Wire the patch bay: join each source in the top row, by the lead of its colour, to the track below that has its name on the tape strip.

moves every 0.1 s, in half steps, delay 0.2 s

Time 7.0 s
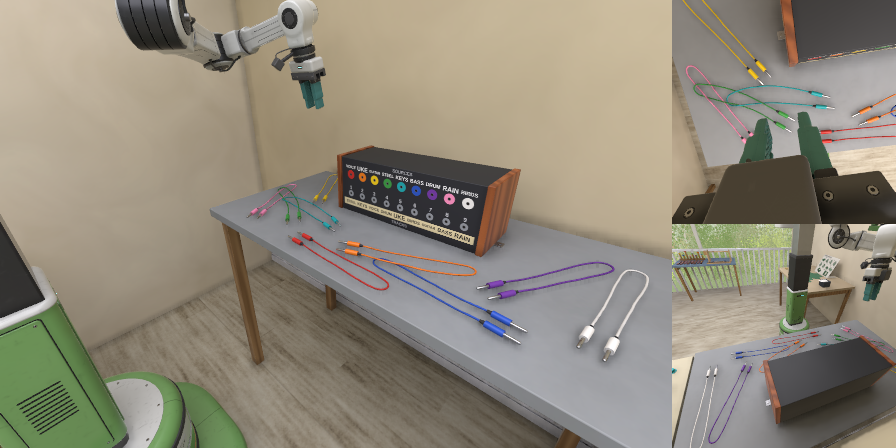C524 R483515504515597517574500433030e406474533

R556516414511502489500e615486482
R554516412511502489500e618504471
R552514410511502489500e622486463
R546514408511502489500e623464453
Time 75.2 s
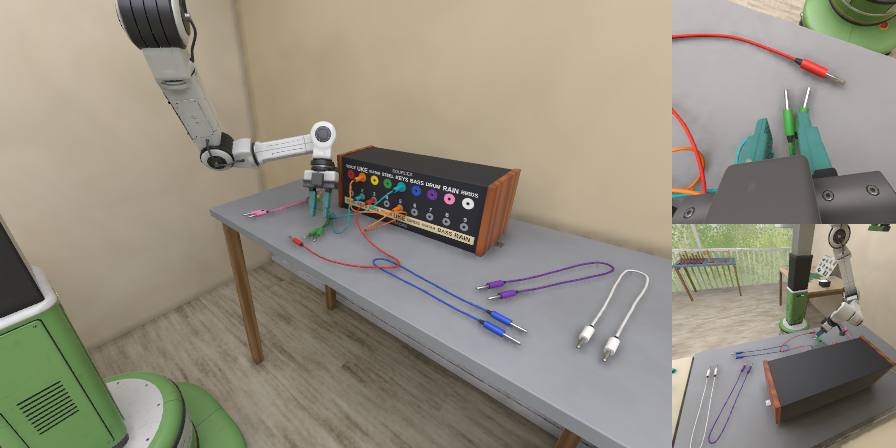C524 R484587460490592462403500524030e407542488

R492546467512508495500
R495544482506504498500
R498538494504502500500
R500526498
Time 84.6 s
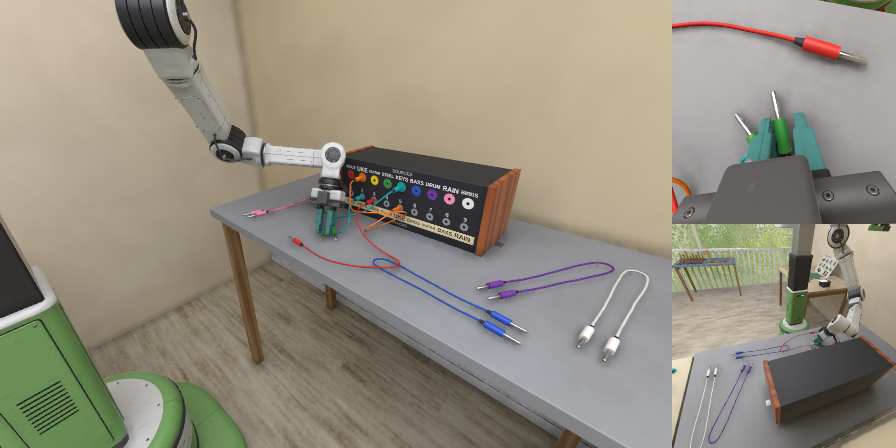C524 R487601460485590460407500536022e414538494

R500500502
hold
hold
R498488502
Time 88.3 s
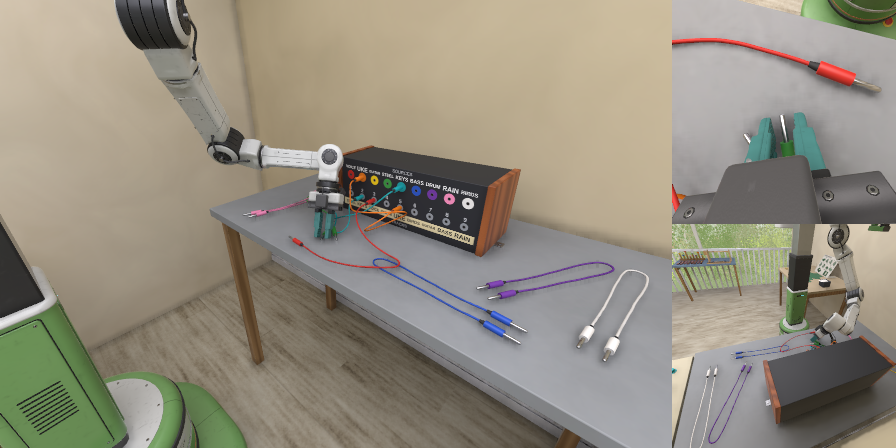C524 R486601453487590459405500531022e413539493

hold
hold
hold
hold
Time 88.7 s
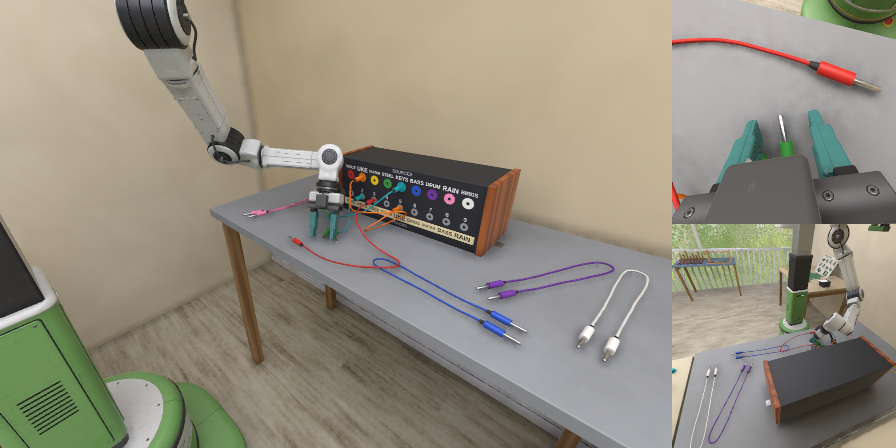C524 R486601453487590460405500531051e413539493

hold
R500500498500500500471
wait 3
R500500504
R503500512
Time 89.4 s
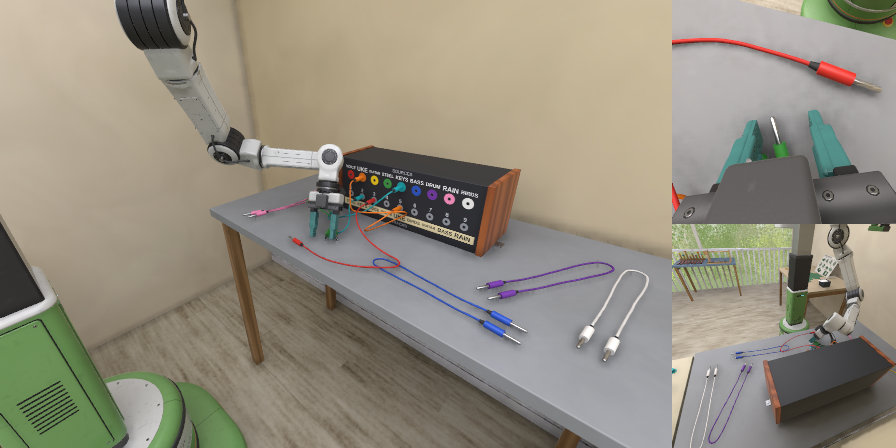C524 R486601453487591460405500531047e413539493

R508500522
R510500527
R510500529
R508500526
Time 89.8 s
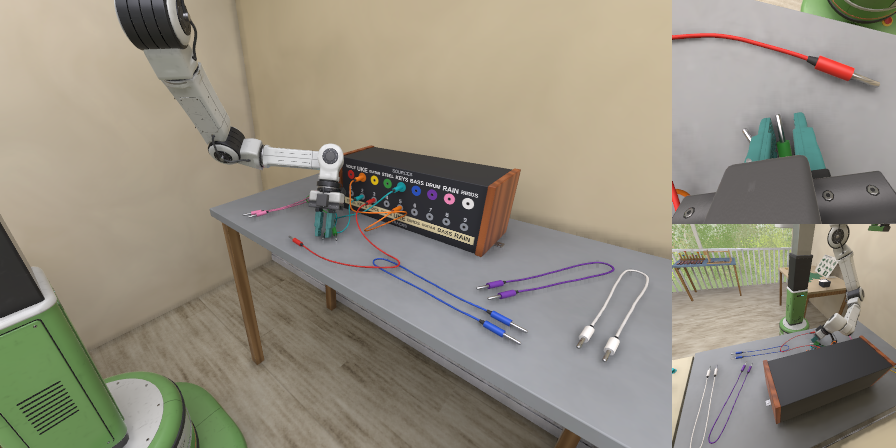C524 R486601454486590459405500531022e413539494

R507500520
R503500512
R500500506
hold
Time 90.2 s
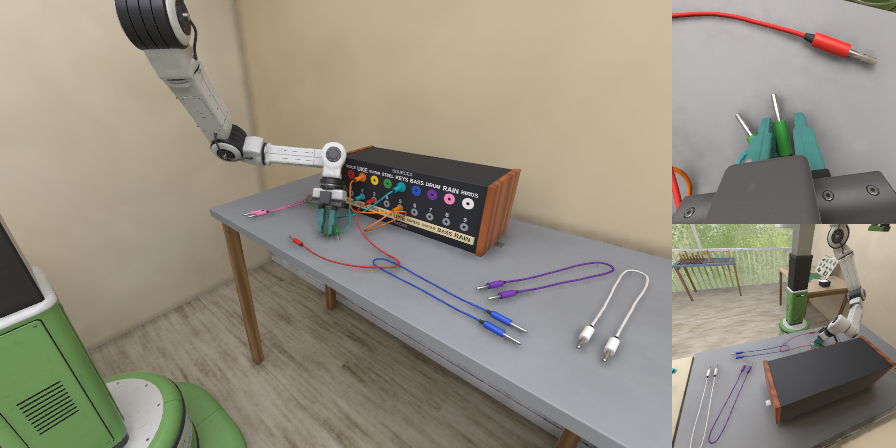C524 R488601460487590459405500531022e415537495

hold
hold
R500492500
R500480498
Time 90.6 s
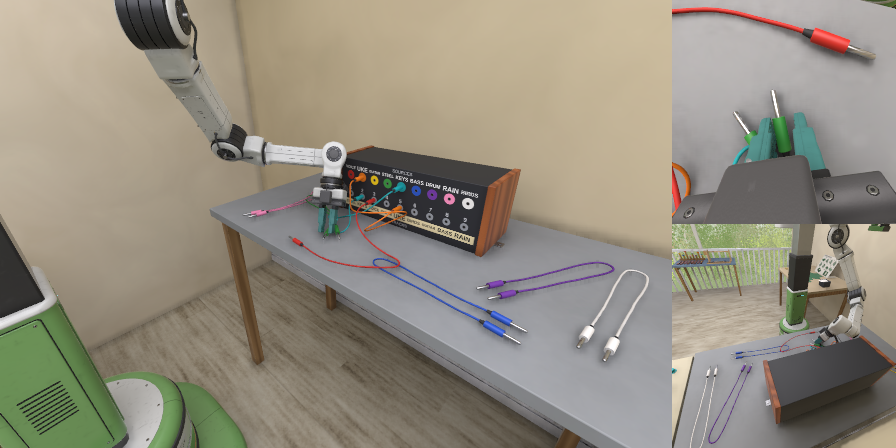C524 R488601461487590459405500531022e415537496

R498464496
R496454496
R498448496
R500450498
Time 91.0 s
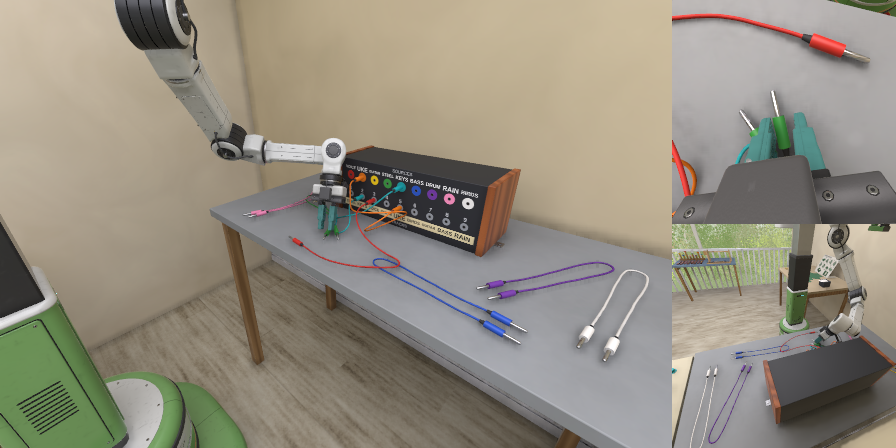C524 R488597461487591460405500531022e414537497

R502462502
R504476504
R502488502
hold
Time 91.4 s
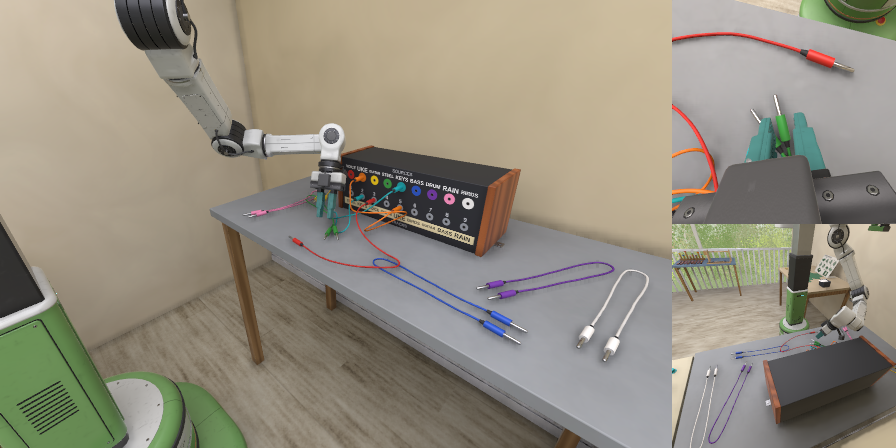C524 R488588460487591460405500531022e414535499

hold
hold
R506504496502492500500
R511510489502482500500
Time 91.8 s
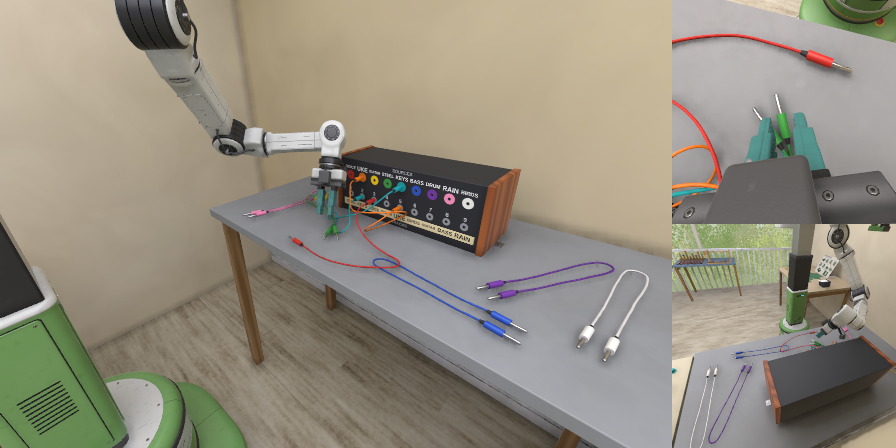C524 R488586461487590460405500531022e415534500

R519516485504472500500
R523520482504466500500
R524522478504462498500
R523524480504462498500
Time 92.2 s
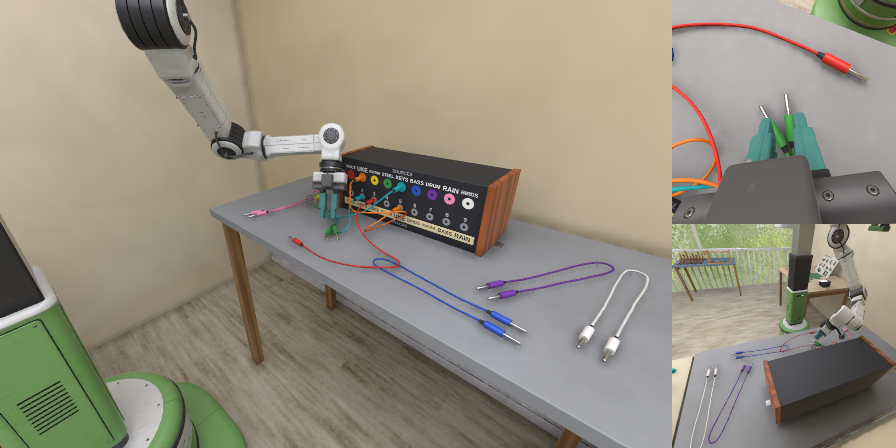C524 R490588459491591460402500520022e414536497

R521526482504466500500
R519526487504470502500
R511530491504482500500
R504532500
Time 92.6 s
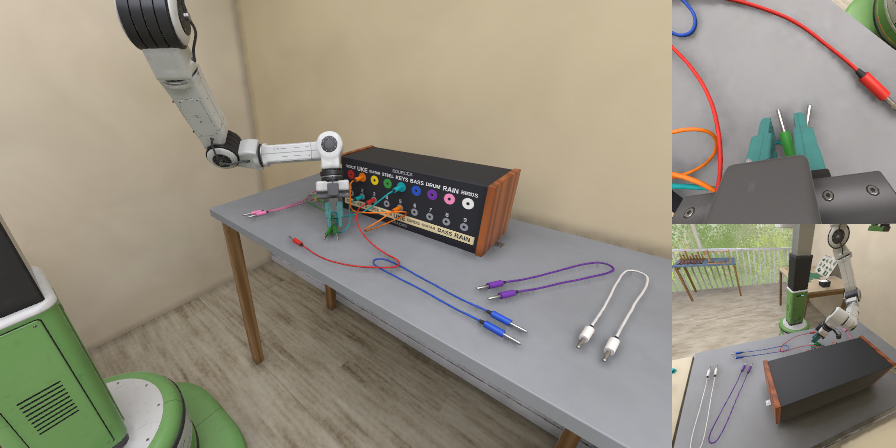C524 R496594455503592462400500491022e412541490

R499524512500498500500
R496512522
R494504530500500500500
R494502534
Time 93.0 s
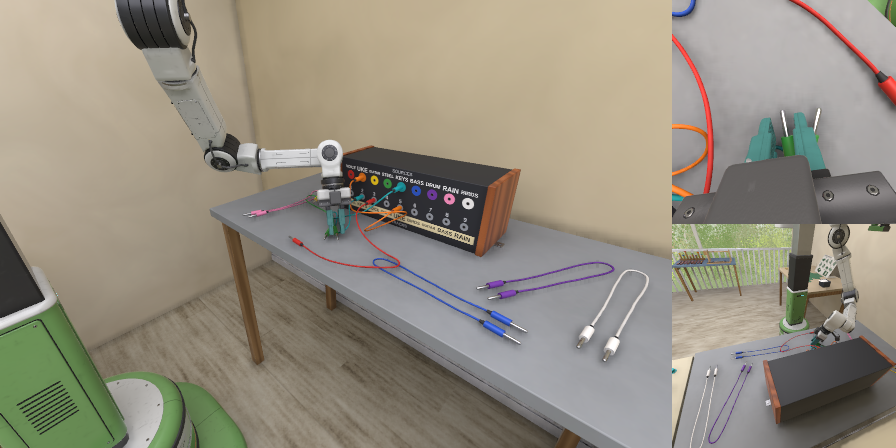C524 R497599456505593463401500485022e411543487

R496500530
R498500522
R499498510
R498498504
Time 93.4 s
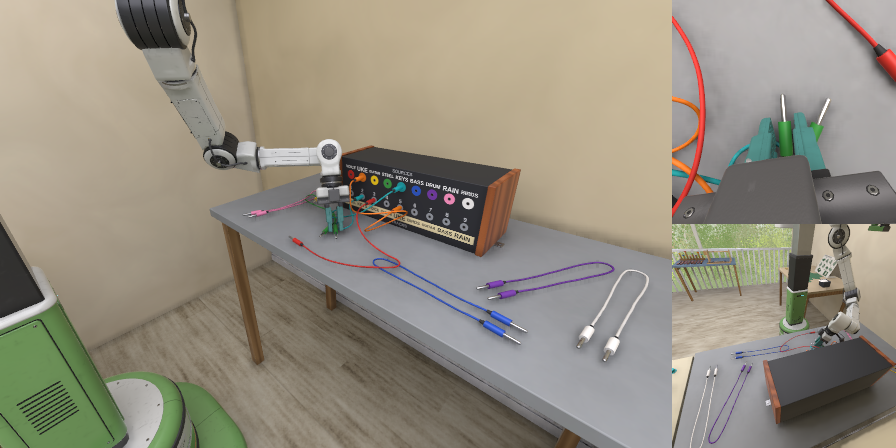C524 R496600462505593463401500485022e410542489

hold
R500500500
hold
R502502500
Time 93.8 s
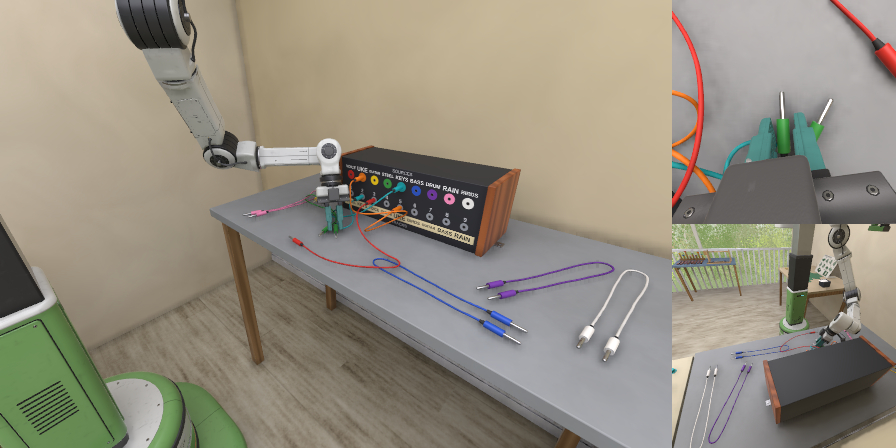C524 R495600463505593463401500485022e410542490

R502506502
R502508506
R501504510
R501502512
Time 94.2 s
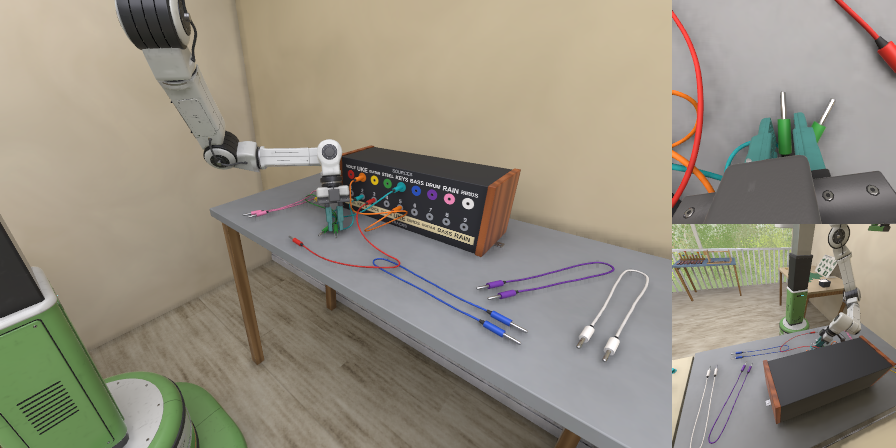C524 R496601463505593463401500485022e410542490

R499502512500500500500
R499502508
hold
hold
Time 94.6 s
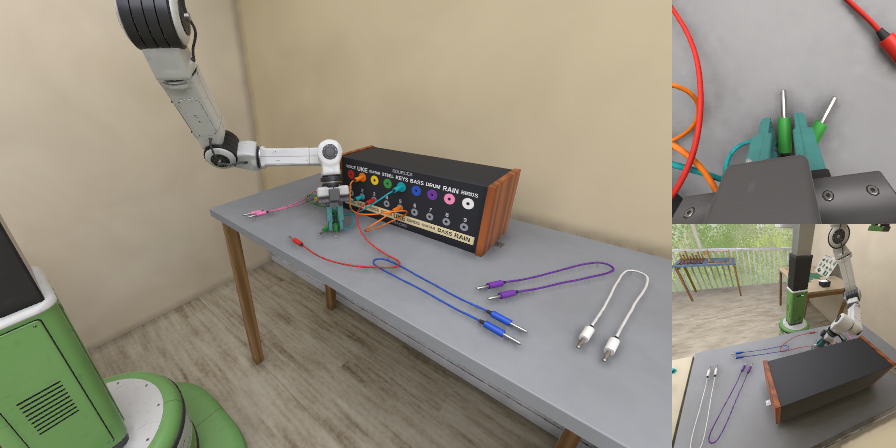C524 R496601465506593463401500486022e410541490

hold
R500502502500500500497
hold
hold
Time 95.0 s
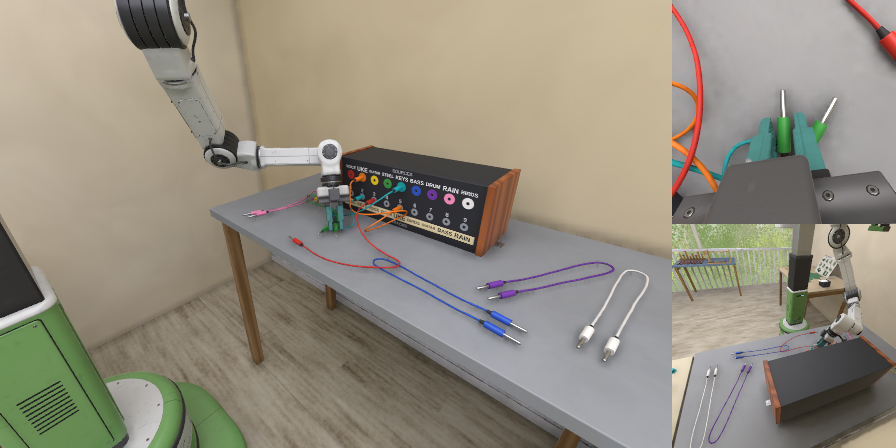C524 R496601465506593463401500486022e410541490

R498502506
R497502510
R497502512
R497502512
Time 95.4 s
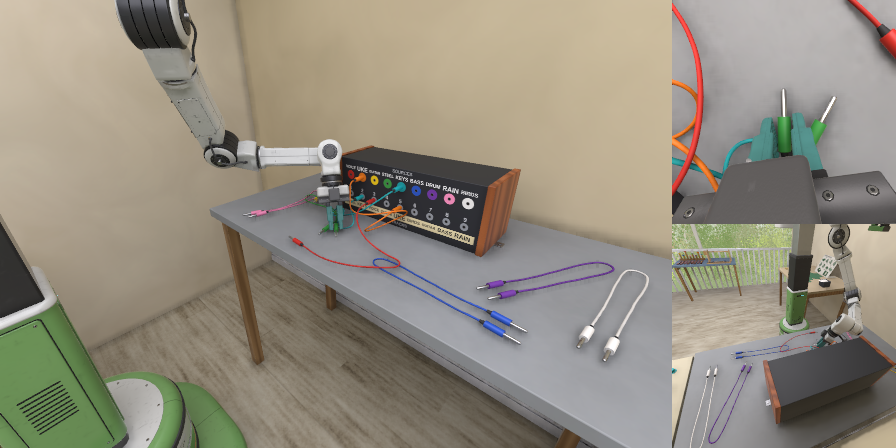C524 R496601466506592462401501486019e410541490

R497502508502498502500
hold
hold
hold
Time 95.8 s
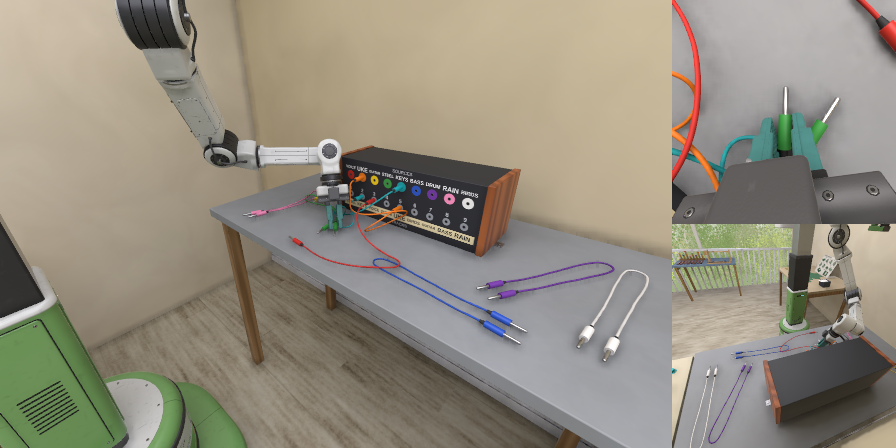C524 R496601467506593463401501486019e409541491

R498502502500500502481
hold
hold
hold
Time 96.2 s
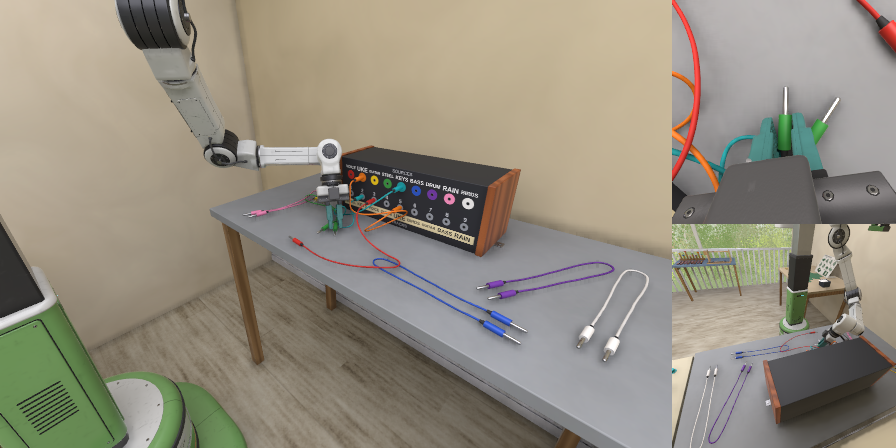C524 R496601467506593463401500486019e409541491

hold
hold
hold
hold
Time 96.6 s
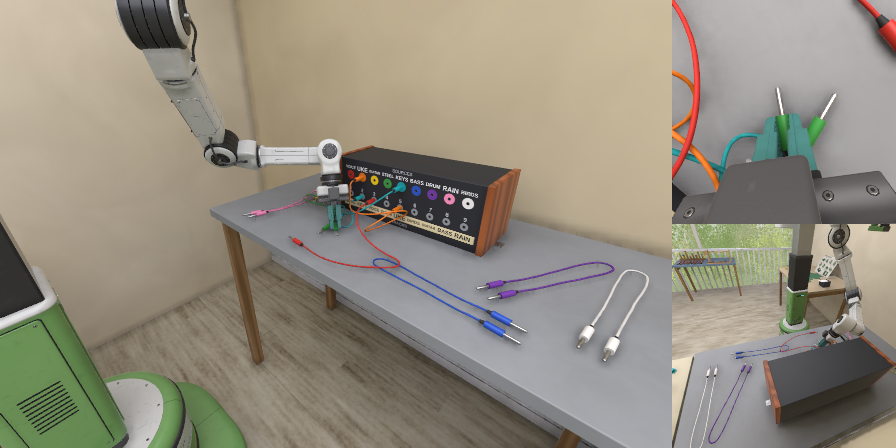C524 R496601468505593463401500486012e410541491

R498488498
R496474496
R487450491
R477432486
R462420479500494500500
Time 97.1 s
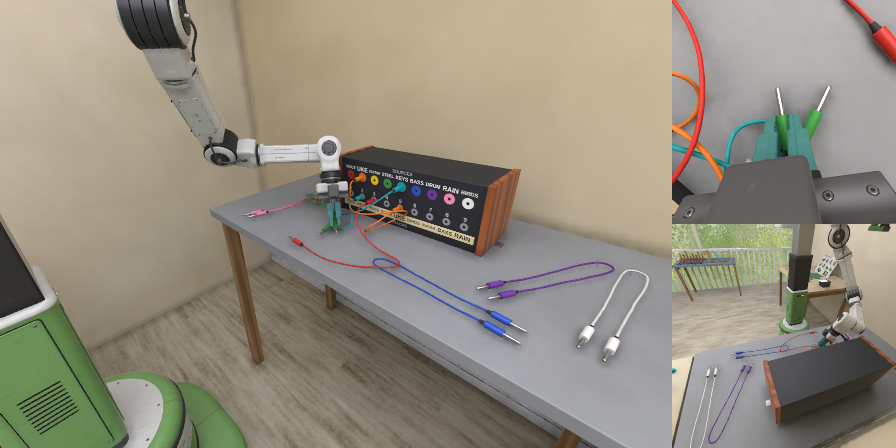C524 R495597467505593463401500485012e409540492

R450420474498486500500
R442428474498472500500
R440440480496456500500
R443452494496440498500
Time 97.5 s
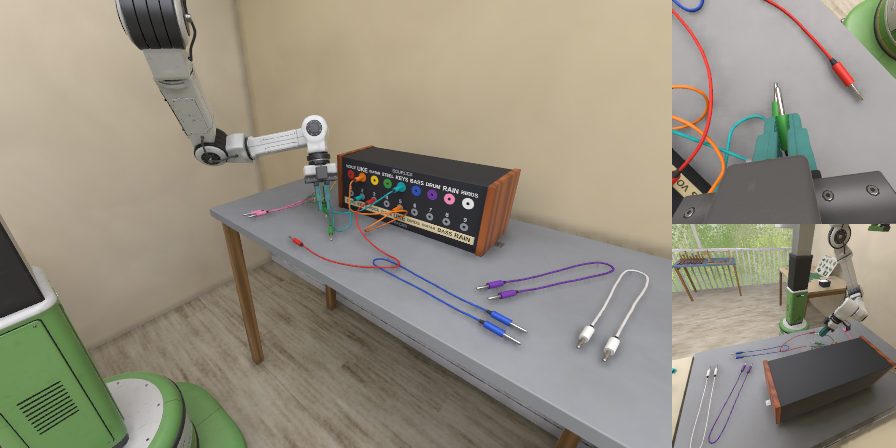C524 R488583463508593464402500481012e401540492

R453460511494428498500
R470468532494422498500
R488476551496420498500e446506448
R510486561498420498500e476516446
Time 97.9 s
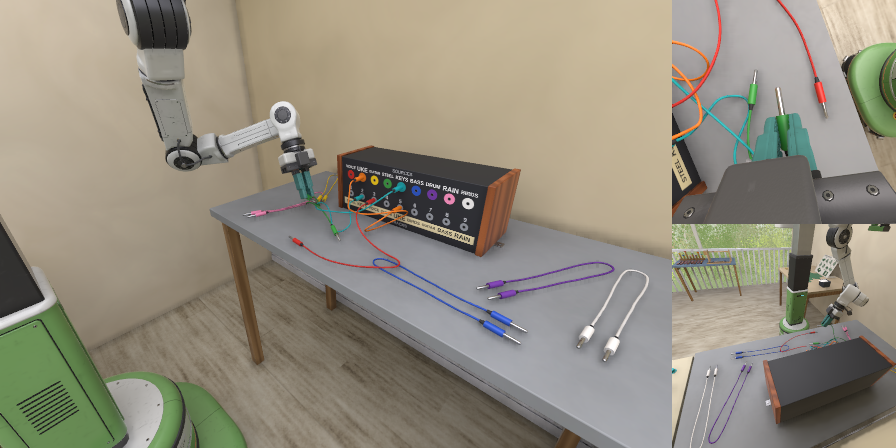C524 R476572463526591469422500437012e383541484

R529494564498420496500e502524448
R545504563498420496500e524530450
R550514561500420496500e538532449
R554524552502420496500e546530449
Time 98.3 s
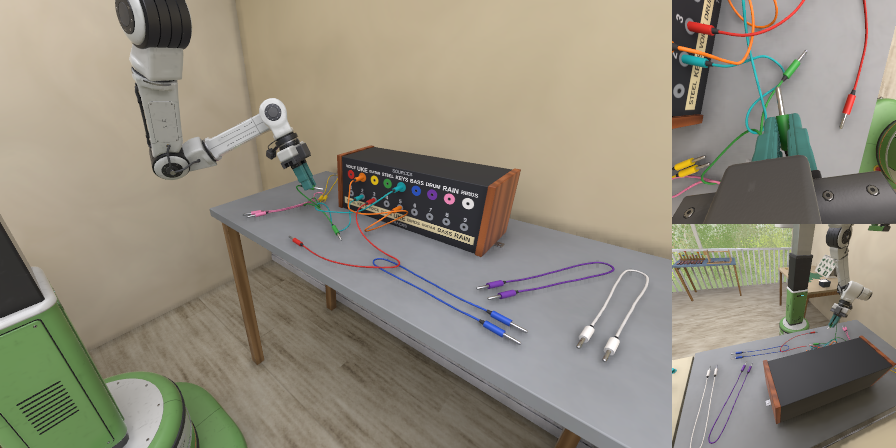C524 R478569474540590484463500407012e377544473

R555532544502420496500e551528452
R553540540502420496500e553524456
R549546537502422496500e555522458
R540546531504432496500e554518464
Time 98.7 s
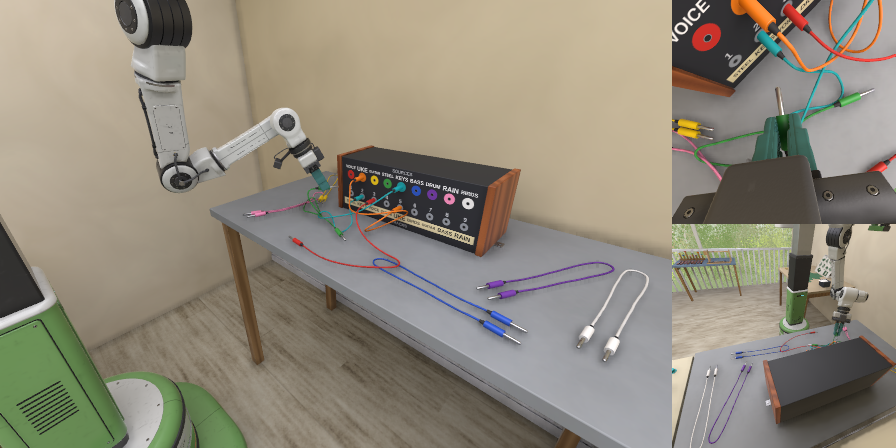C524 R490575486544589512527499404012e386550463

R534544528504444498500e548512470
R524534520502462498500e537506479
R515524513500478500500
R506512506
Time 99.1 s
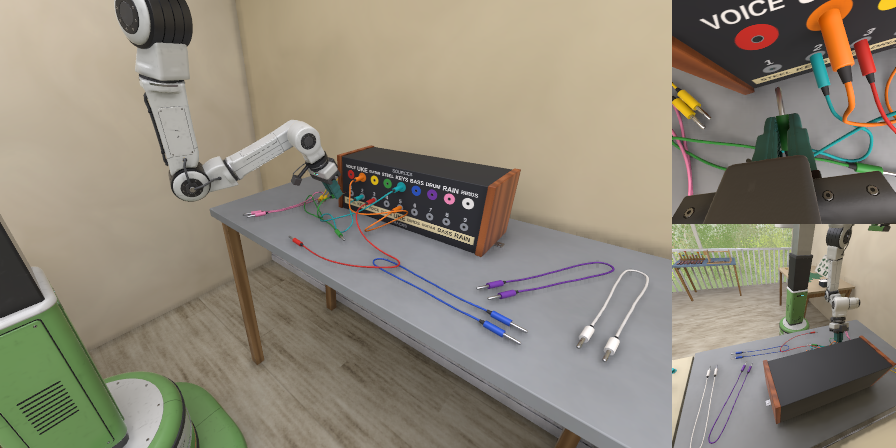C524 R498584493536587532567499426012e397554455

R502504502500498500500
R500500500
hold
hold
R506498504
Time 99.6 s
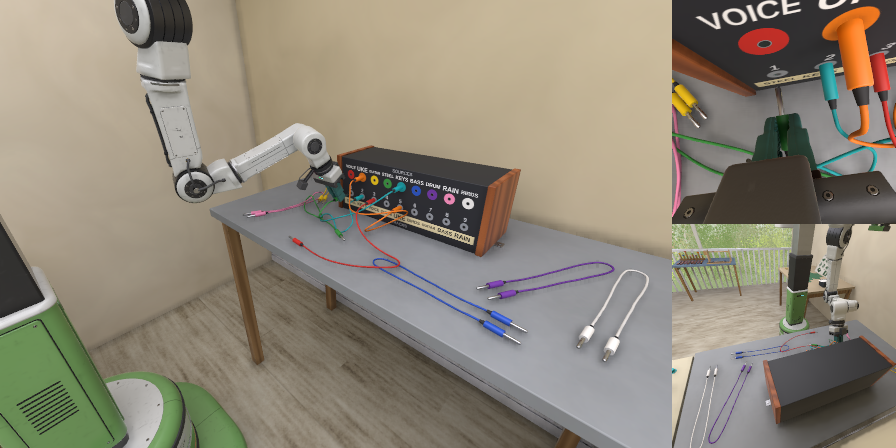C524 R500586494534587535572499431012e400554453

R513498509
R515500511
R513500513
R511498513
R511498509
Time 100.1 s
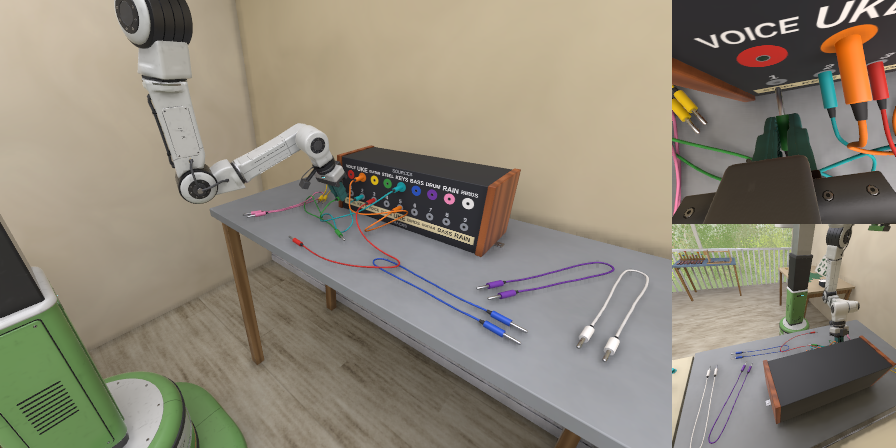C524 R501586496534588534572499431012e403555452

R504500506
R502500502
hold
hold
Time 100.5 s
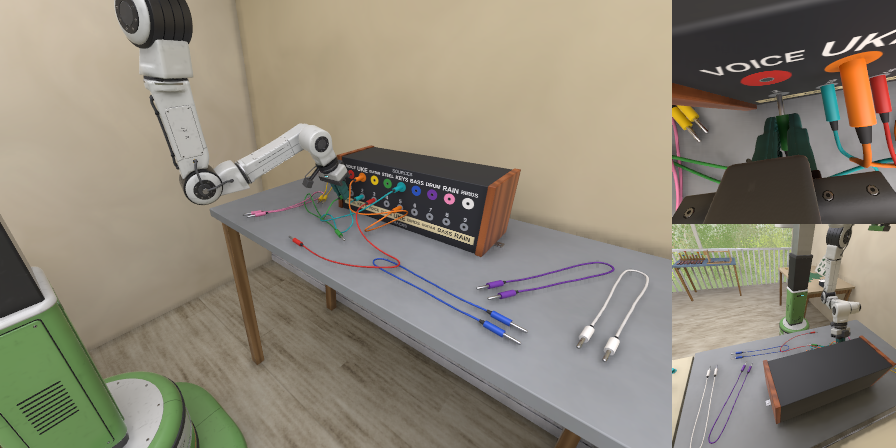C524 R504586498534587535572499431012e406555450

hold
R506500506
R513500513
R517498519
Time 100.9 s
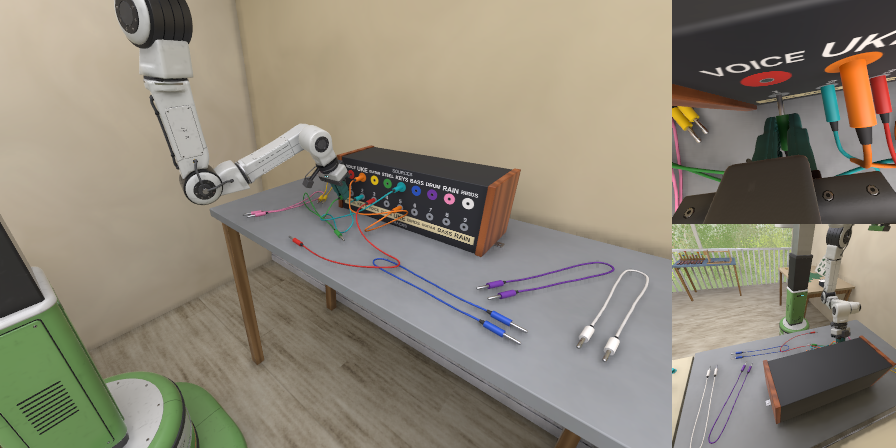C524 R504586498534587535572499431012e406555450

R520498521
R520498523
R522500522
R515500517
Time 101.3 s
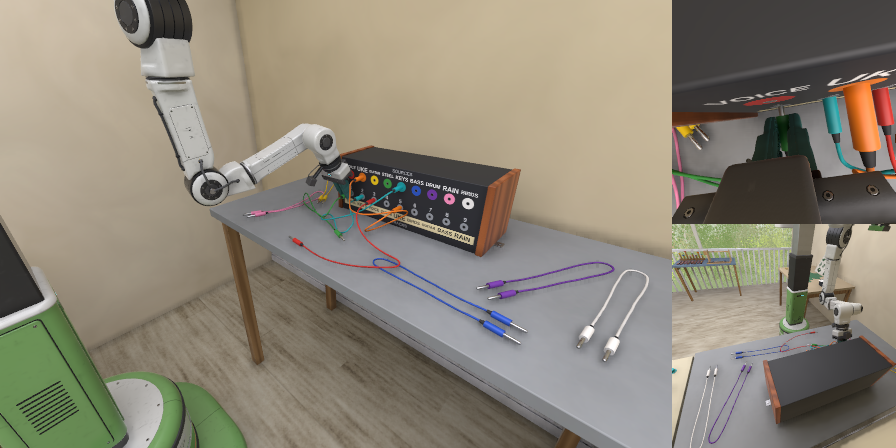C524 R506586500533588534572500431012e412555448

R511500513
R507500508
R500500502
R500500500
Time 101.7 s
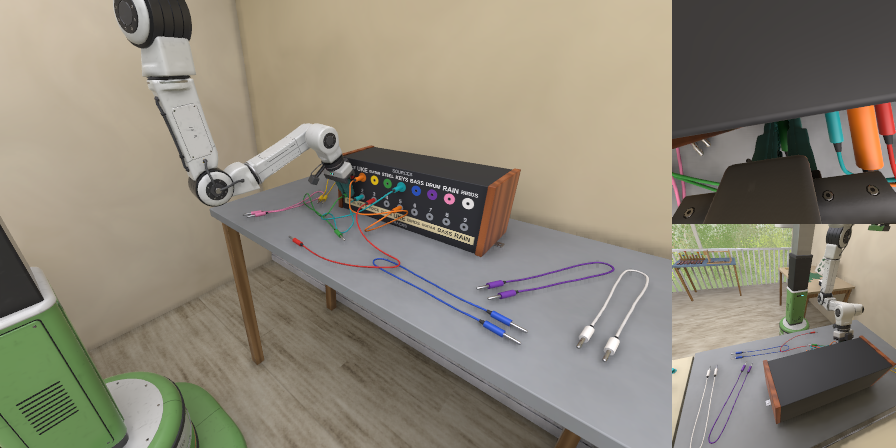C524 R507586502533589533572499431012e415555446

hold
hold
R500500502500500500518
hold
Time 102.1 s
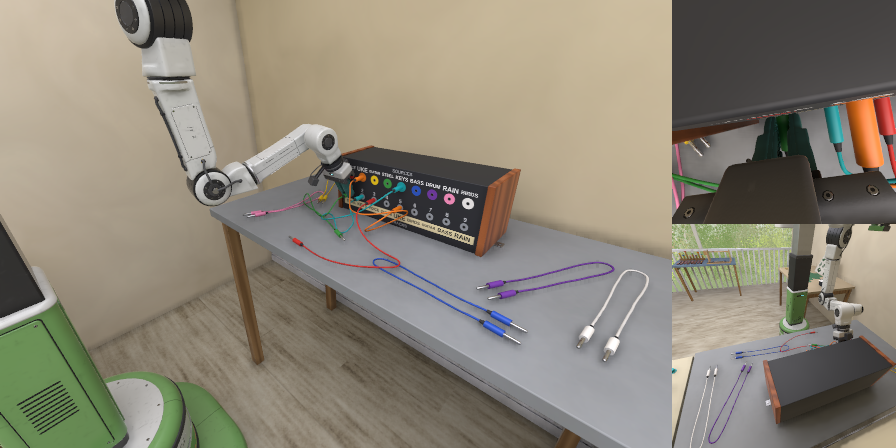C524 R507586502534588534572499430012e413555447

hold
hold
hold
hold
hold
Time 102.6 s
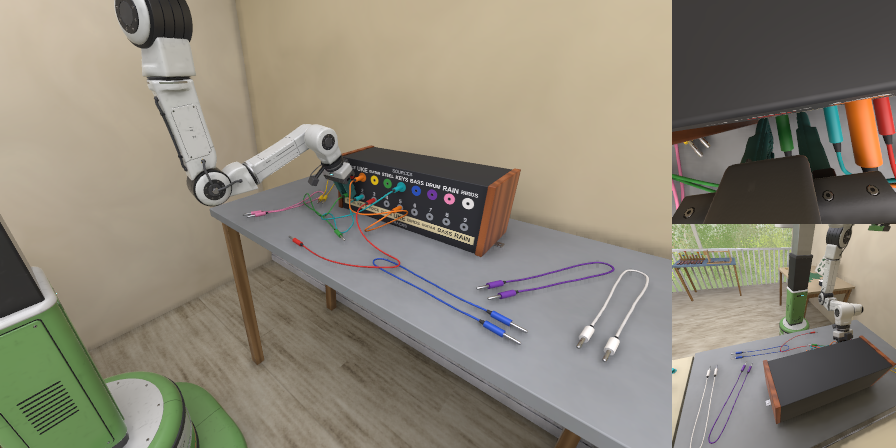C524 R507586502534588534572499430028e413555447

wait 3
Re497500508
hold
Re495500514
Re493498519
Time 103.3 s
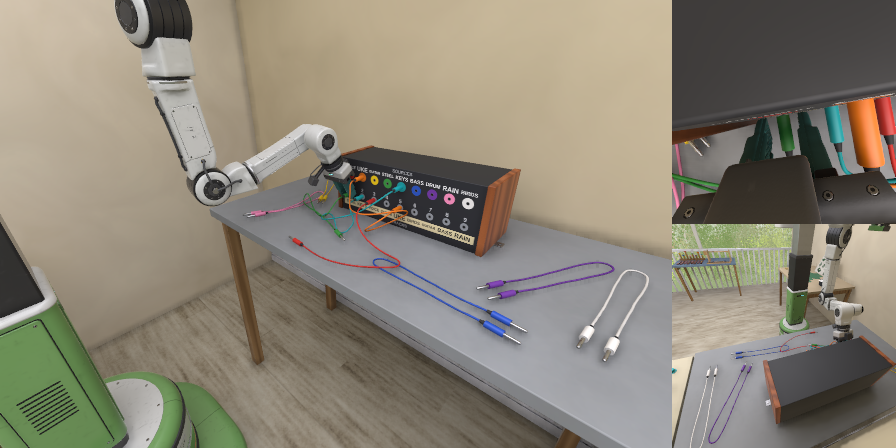C524 R507586502534588534572499431030e413555448

Re490498527
Re486496535
Re483492547
Re480488560
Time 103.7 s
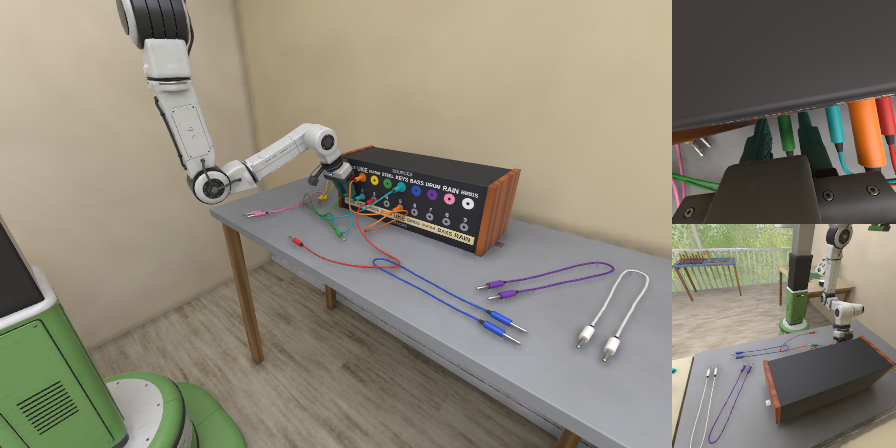C524 R507586502534588534572499431030e411555452

Re479484570
Re481480574
Re483476575
Re488472577
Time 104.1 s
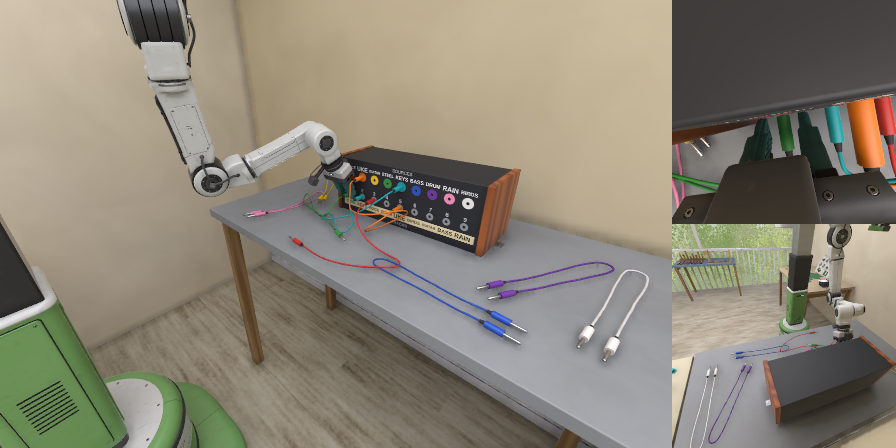C524 R507586502534588534572499431030e407553463

Re490468577
Re493464575
Re497462574
R500500502e501458572
